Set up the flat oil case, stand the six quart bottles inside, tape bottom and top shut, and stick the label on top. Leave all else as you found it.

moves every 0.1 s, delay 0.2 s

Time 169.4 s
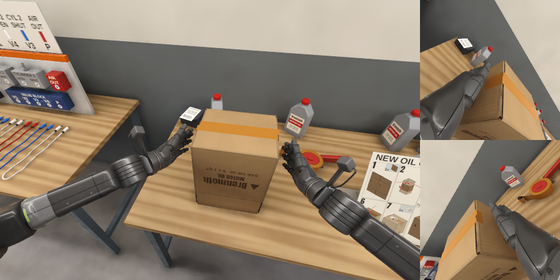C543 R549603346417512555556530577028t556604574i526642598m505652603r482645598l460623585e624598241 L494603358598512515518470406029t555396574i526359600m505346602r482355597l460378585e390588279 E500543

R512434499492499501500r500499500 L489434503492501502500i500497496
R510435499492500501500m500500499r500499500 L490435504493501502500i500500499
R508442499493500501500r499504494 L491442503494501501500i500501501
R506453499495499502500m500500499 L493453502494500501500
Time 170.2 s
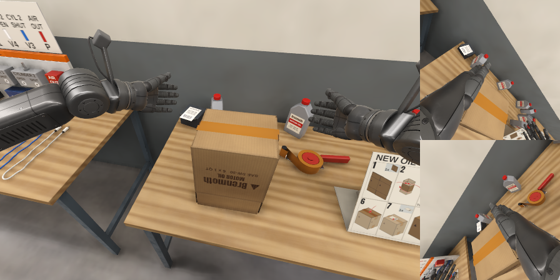C543 R557561345416518552554546571029t556604574i526643596m505653601r482642602l460623585e636567251 L486560361597519513520454414030t556396574i527357597m505346602r482355597l460378585e383553286 E500543

hold
Rm500500499
hold
R498499499m500500499 L499499499
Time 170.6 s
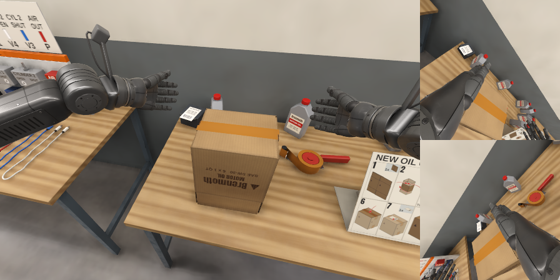C543 R557560345416518551553546571029t556604574i526643596m505653602r483642601l460623585e636567251 L487560360597519513520454414030t556396574i527357597m505346602r482355597l460378585e383553286 E500543

L498499499
Le499496499
Re501498499
hold
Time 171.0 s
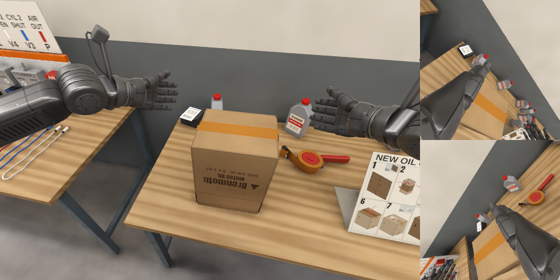C543 R557560345416518551553546571029t556604574i526643596m505653601r483642601l460623585e636567252 L486560360597519513520454414030t556396574i527357597m505346602r482355597l460378585e383553286 E500543

hold
Lt501501500m500498497
Lt516511504i499502502
Lt530541519i497505505m500508505r501503502l501500501
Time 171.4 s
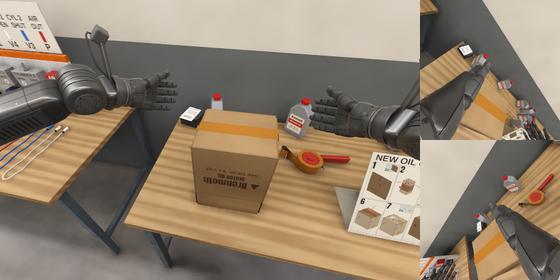C543 R557560345416518551553546571029t556604574i526643596m505653601r483642601l460623585e636567252 L486560360597519513520454414030t556396574i527357597m505346602r482355597l460378585e383551285 E500543

Lt519574535i495510508m499517508r503506504l504500501
Lt482597537i495511508m499525508r504511506l507498499
Lt439596518m500511500r504507503l508498498
Lt437565500m500501496
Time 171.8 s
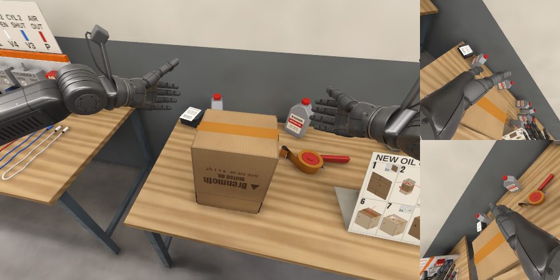C543 R557560345416518551553546571029t556604574i526643596m505653601r483642601l460623585e636567251 L486560360597519513520454414073t583450602i523365604m504360610r484360601l463377585e383551285 E500543

Lt462534490i500501500m500500497r501503501l502499499
Lt485514491
Lt497506494
Rr500502498 Lt496503496
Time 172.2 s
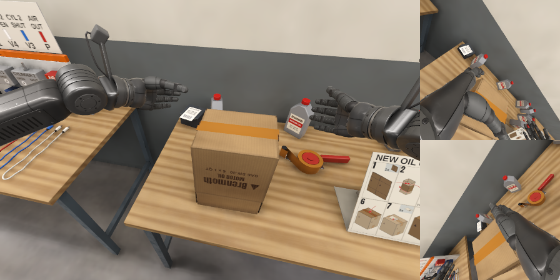C543 R557560345416518551553546571029t556604574i526643596m505653601r483642601l460623585e636567252 L486560360597519513520454413096t519532612i521370607m504369608r487368604l468375583e383551285 E500543

Rt509494503i500496505m500498502 Lt499501498
Rt522470519i498486515m500489511r500501499l500499502
Rt515440537i496477520m499476518r502487511l503496506
Rt483417545i495469521m499466517r504473518l507490512
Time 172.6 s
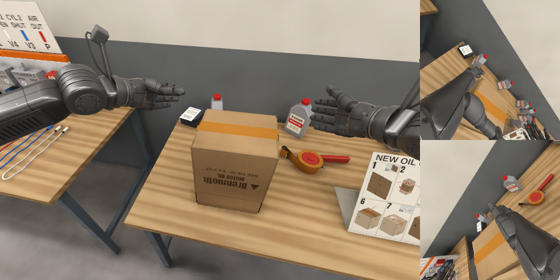C543 R557560345416518551553546571031t561601576i526641599m505652603r483643600l460623585e636567251 L486560360597519513520454414096t515536606i521370607m504370608r488369604l469375583e383551285 E500543

Rt446415531i497478513m500469513r504474517l509488512
Rt449446514i499486507m500480506r503479509l508487510
Rt468469499m500489502r501487505
Rt490487497i500497501l502495504
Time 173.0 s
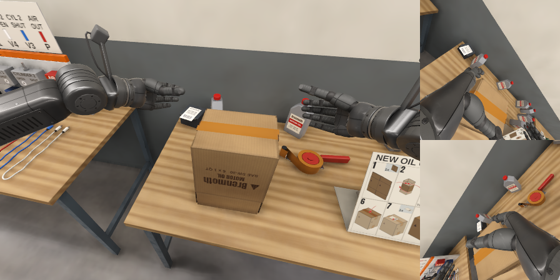C543 R557560345416518551553546571090t539507626i521610623m504614624r487617619l468612597e636567252 L486560360597519513520454414096t516536606i521370607m504370608r488369604l469375583e383551285 E500543

Rt492493498m500498500l501499501 Lt499498502i500502502m500502502r500503502l501502503
R499498499501500498500l501499501 L497500501500501503500t499492507i500508507m500508507r500508507l502507508
R499497499503499495500 L494501503500502506500t500488510i500512510m500512510r500512510l503510511
R497496500505497490500 L488502507501504511500t500490508i500511508m500508506r500511508l502508508
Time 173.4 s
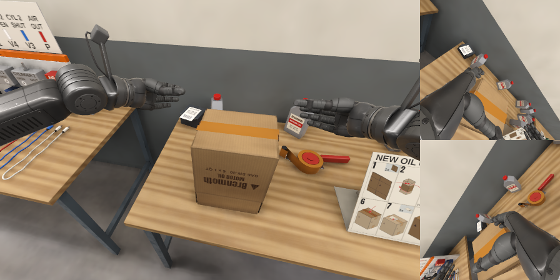C543 R557560345416518551553546571096t517487623i521605624m504607625r487607622l471605602e636567252 L486560360597519513520454414096t515535607i521371608m504371610r488371606l470376585e383551285 E500543

R497495500507495486500 L484503510501505515500t500493505i500506504m500506504r500506504
R496493500509494483500 L480503512502506518500i500504501m500502500
R496493500510493482500 L479504513502506519500t500507495i500501501m500502501
R495493500510493481500 L479505513502506520500t500503498
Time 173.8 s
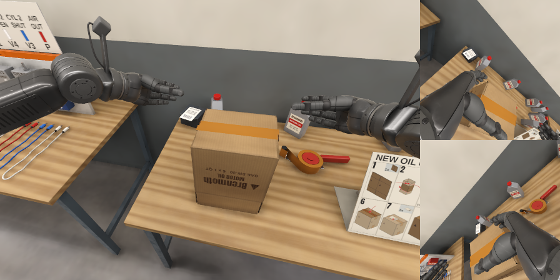C543 R556559345417526549556533576096t515488623i521605624m504607625r487606622l472605602e636567253 L482561363594534508522458412096t515523617i521383617m504382618r488382615l472385594e383549286 E500543

R495493500510494481500 L479505512502506521500t500500499
R495493500510494481500 L480504512502506521500
R495493500510494481500 L479505512502506520500t500494503i500503501m500502501
R496494499510494481500 L480505512502506520500t501484507i500510504m500506502
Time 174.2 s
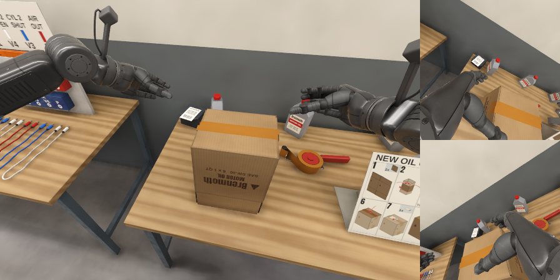C543 R555557346421540547554509584096t515488623i521605624m504607625r487606622l472605602e635567256 L473565368582557502525467409096t515525616i521384618m504383619r488382615l472385595e386546288 E500543

R495494499510494481500 L480506512502506520500t500500501i500499500m500499500
R495493499510494481500 L481505511503506520500m500498499
R495493499509494481500 L481505511503506520500m500497499e509487506
R495493499510495481500 L481506511503506520500
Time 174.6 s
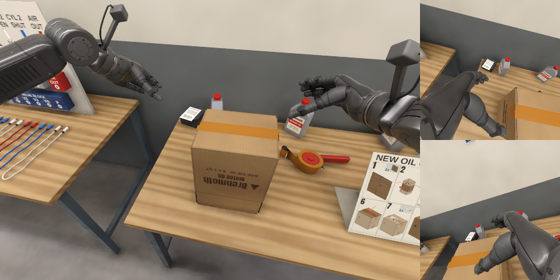C543 R553556346429553547546485587096t515488623i521605624m504607625r487606622l472605602e634567258 L465568373564576497525476406096t515518619i521387620m504385620r488382615l472385595e389542291 E500543

R495494499510495481500 L481505511503506520500
R494494498510495481500 L481506510503506519500
R494494498510495481500e497495507 L481506510503506519500
R494494498510495481500e497495507 L480506510503506519500
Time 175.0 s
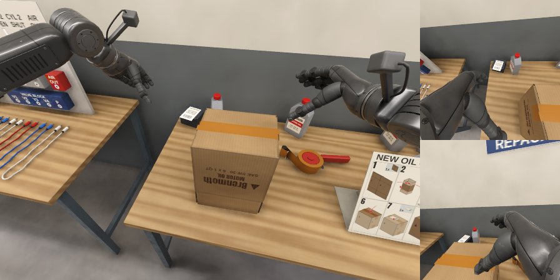C543 R552554346441564550534464587096t515488623i521605624m504607625r487606622l472605602e633566262 L457571378542591496522485404096t515523617i521384618m504383619r488382615l472385595e393538294 E500543

R494494499510495481500e499495506 L481507510503506520500
R495494499510495481500 L481507510503506519500
R495494498510496481500 L484506509503506518500
R495494498510496481500 L486504507503504514500
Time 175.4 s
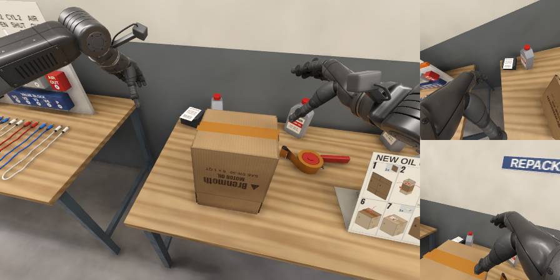C543 R551553346455571555516446583096t515488623i521605624m504607625r487606622l472605602e632565264 L449574382518598497517494402096t515523617i521384618m504383619r488382615l472385595e396535296 E500543

R494495498510496481500 L490503504502503510500
R493495498510496481500
R494495498510497481500 L498500500501501502500
R494495498510498480500
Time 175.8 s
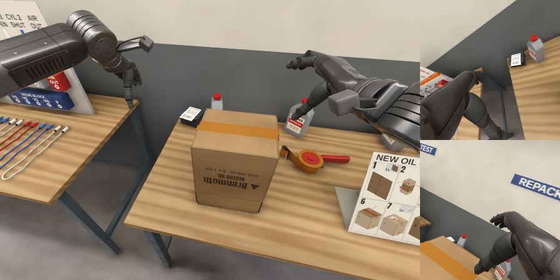C543 R549551346470572562497434575096t515488623i521605624m504607625r487606622l472605602e631564267 L443576385501600499512499401096t515523617i521384618m504383619r488382615l472385595e398535297 E500543

R494496498510498480500
R494496498511498480500
R494496498511498481500
R494496498511498481500
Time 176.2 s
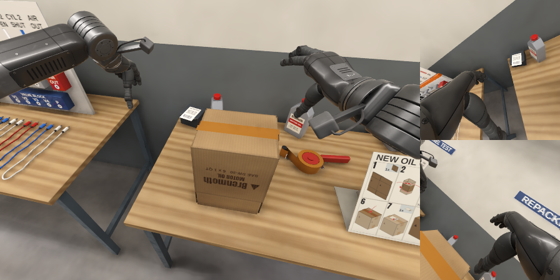C543 R548549346487569571476428566096t515488623i521605624m504607625r487606622l472605602e630563270 L443576385500600500511500401096t515523617i521384618m504383619r488382615l472385595e398535297 E500543

R494496498510498481500
R495496499510498481500
R495496498511498481500
R495497498511499480500
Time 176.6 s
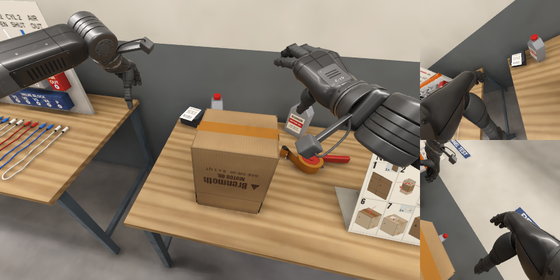C543 R546548346501560580456429555096t515488623i521605624m504607625r487606622l472605602e628563273 L443576385500600500511500401096t515523617i521384618m504383619r488382615l472385595e398535297 E500543

R495497498511499481500
R495497499511500481500e496497506
R495497499511500481500
R495497498511500481500
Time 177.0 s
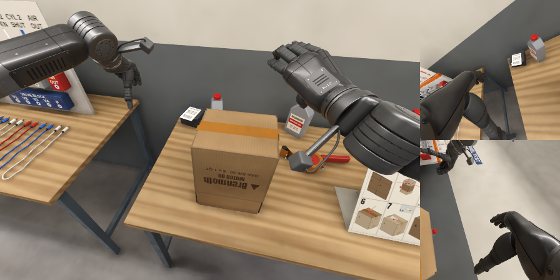C543 R545546347514546588438435544096t515488623i521605624m504607625r487606622l472605602e627563275 L443576385500600500511500401096t515523617i521384618m504383619r488382615l472385595e398535297 E500543

R495497498511500482500
R495497498511501482500
R496498499511501482500
R496498499511501482500
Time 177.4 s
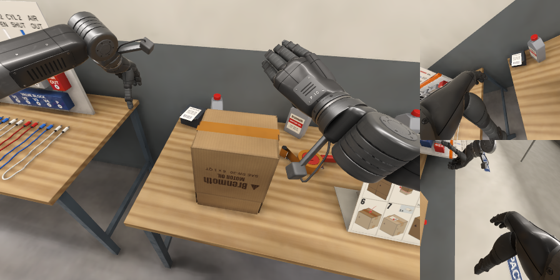C543 R544545347523528593423447536096t515488623i521605624m504607625r487606622l472605602e626563277 L443576385500600500511500401096t515523617i521384618m504383619r488382615l472385595e398535297 E500543

R496498499511501482500
R496497499511501482500
R497497499511501483500
R498498499508500487500
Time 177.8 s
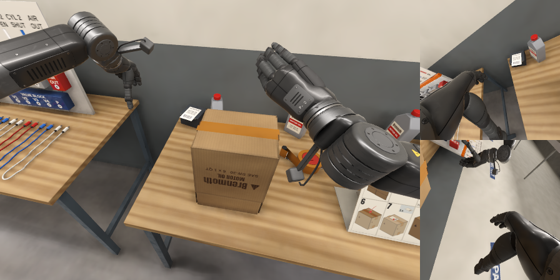C543 R542544347529508595413462530096t515488623i521605624m504607625r487606622l472605602e625563278 L443576385500600500511500401096t515523617i521384618m504383619r488382615l472385595e398535297 E500543

R498499499506500491500
R499499499503500495500
hold
hold
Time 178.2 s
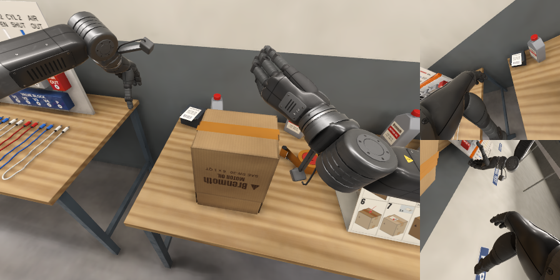C543 R542543347530494595408474527096t515488623i521605624m504607625r487606622l472605602e625564278 L443576385500600500511500401096t515523617i521384618m504383619r488382615l472385595e398535297 E500543

hold
hold
hold
L501499498
R501499498
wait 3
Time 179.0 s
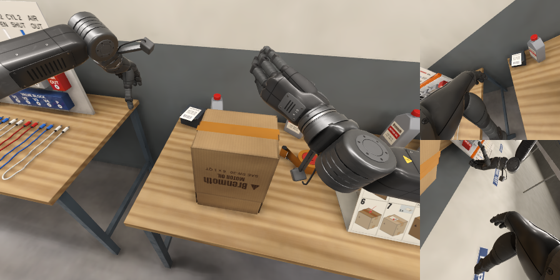C543 R542543347530493595407474527096t515488623i521605624m504607625r487606622l472605602e625564278 L443576385500600500511500401096t515523617i521384618m504383619r488382615l472385595e398535297 E500543

hold
B500497500
B501492499
R501499499 B502485497
B502478495
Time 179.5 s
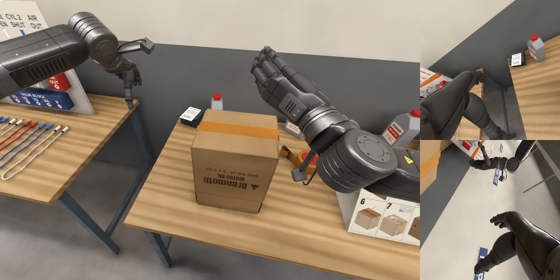C543 R542543347530493595407475527096t515488623i521605624m504607625r487606622l472605602e626564278 L444577385500600500511500401096t515523617i521384618m504383619r488382615l472385595e398535297 E500543

B503471495
B504464494
B504459493
B504454492
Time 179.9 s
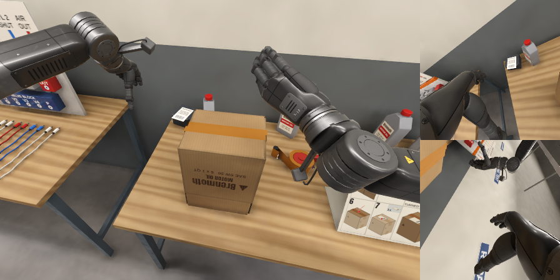C543 R542543347530493595407474528096t515488623i521605624m504607625r487606622l472605602e624564278 L444577385500600500511500401096t515523617i521384618m504383619r488382615l472385595e397535297 E500543

B505449491
B506444490
B506441489
R502499499 B506437488
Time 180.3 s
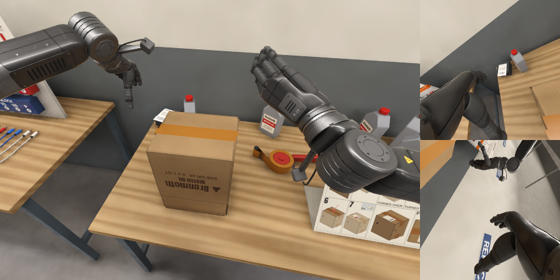C543 R542543347530493595407475527096t515488623i521605624m504607625r487606622l472605602e623564278 L444576385500600500511500401096t515523617i521384618m504383619r488382615l472385595e396535297 E500543

B506434488
B507432488
B507432488
B507431488
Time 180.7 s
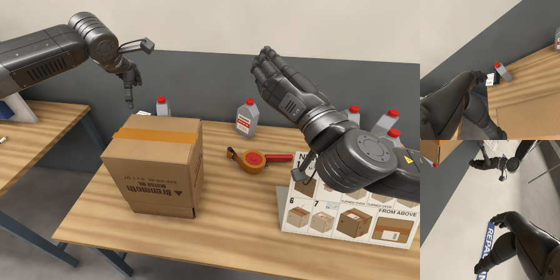C543 R542543347530493595407474527096t515488623i521605624m504607625r487606622l472605602e622564278 L443577385500600500511500401096t515523617i521384618m504383619r488382615l472385595e395535296 E500543

B506431488
B506432488
B507432487
B507435488
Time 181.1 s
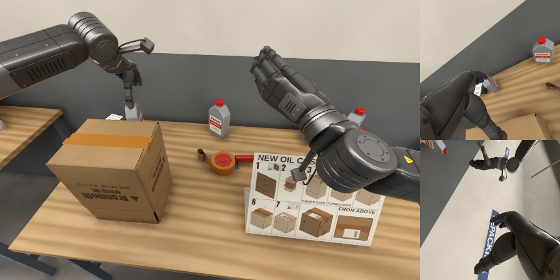C543 R542543347530493595407474527096t515488623i521605624m504607625r487606622l472605602e621564278 L443577385500600500511500401096t515523617i521384618m504383619r488382615l472385595e394535296 E500543

B506437489
B505442490
B505446490
B505450491
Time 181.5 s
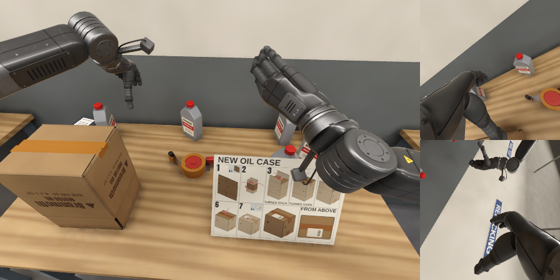C543 R542543347530493595407474527096t515488623i521605624m504607625r487606622l472605602e621564278 L443576385500600500511500401096t515523617i521384618m504383619r488382615l472385595e394535296 E500543

B505455492
B504461493
B503466494
B503472495
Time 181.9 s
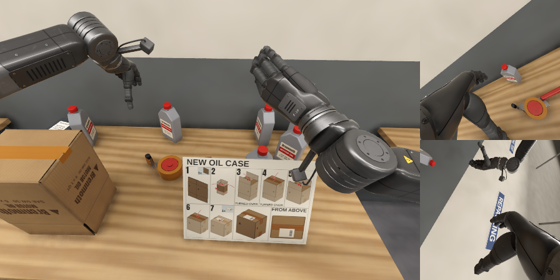C543 R541543347530493595407474527096t515488623i521605624m504607625r487606622l472605602e622564278 L443576385500600500511500401096t515523617i521384618m504383619r488382615l472385595e395535297 E500543

B503479496
B502486497
B501493499
hold
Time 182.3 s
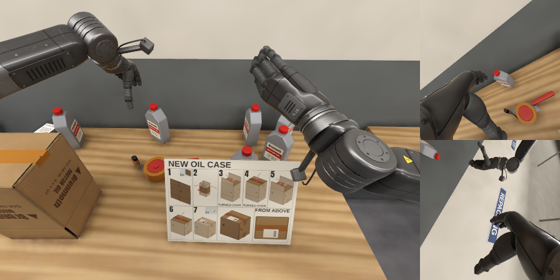C543 R541543347530493595407474527096t515488623i521605624m504607625r487606622l472605602e623564278 L443576385500600500511500401096t515523617i521384618m504383619r488382615l472385595e396535297 E500543

hold
hold
hold
L502498499
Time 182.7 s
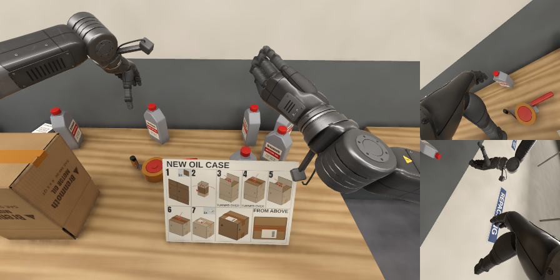C543 R541543347530493595407474527096t515488623i521605624m504607625r487606622l472605602e625564278 L443577385500600500511500401096t515523617i521384618m504383619r488382615l472385595e398535297 E500543

hold
hold
hold
L499500499
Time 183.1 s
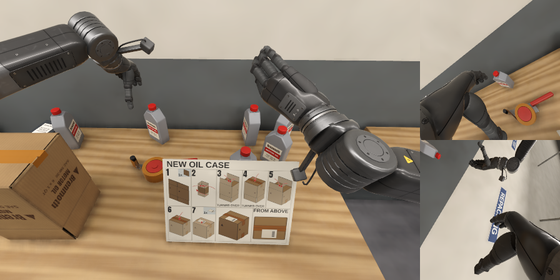C543 R542543347530493595407474527096t515488623i521605624m504607625r487606622l472605602e625564278 L443576385500600500511500401096t515523617i521384618m504383619r488382615l472385595e398535297 E500543

R499499499 L500506499
L500515498
R499499501 L500529498
R499499501 L500542498
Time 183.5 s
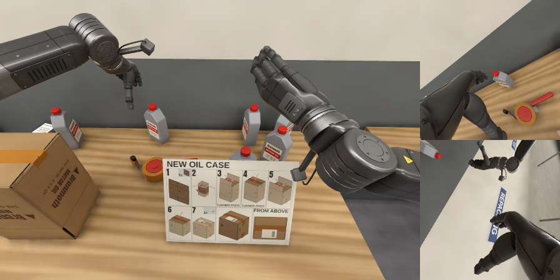C543 R542543347530493595407474527096t515488623i521605624m504607625r487606622l472605602e625564278 L443578385500600500511500401096t515523617i521384618m504383619r488382615l472385595e398535297 E500543

R498499501501499500500 L500551498
L500554498e498521501
L499555498e500520502
L500555498
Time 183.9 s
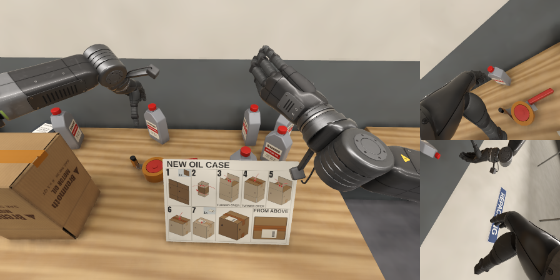C543 R541543348529493595407474527096t515488623i521605624m504607625r487606622l472605602e625564279 L444594385500600500511500401096t515523617i521384618m504383619r488382615l472385595e397542298 E500543

R500499499 L501555497
L501555498
L500555498
L500556498e508527503
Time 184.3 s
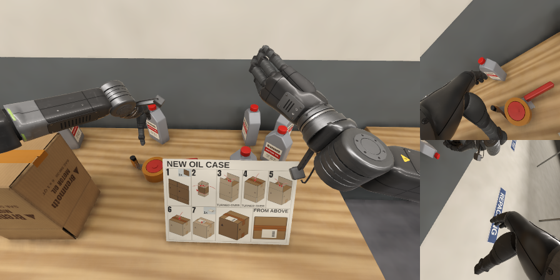C543 R541543348529492595407474526096t515488623i521605624m504607625r487606622l472605602e625564278 L444615384500600500511500401096t515523617i521384618m504383619r488382615l472385595e397550299 E500543

L500555498e510525504
L500554498e511525503
L501553498e513527503
L501548498e513527502
